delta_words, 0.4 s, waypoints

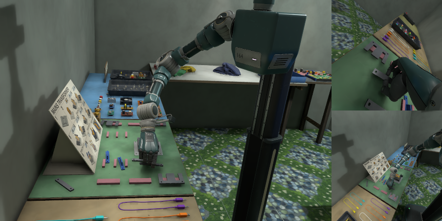R -16 623 1002, -1 100 -1, 15 -1 -99, 4, tips 18 32 107, 19 59 108, 6 45 63, -10 41 57, -22 41 52. Base. Camera 644, 2 35 93, 100 -7 0

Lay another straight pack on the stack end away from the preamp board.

R left 14 up 44 away 91 tipaway 0 close 4t500503498i501496498m500500500r499501499l500501499 B500500500
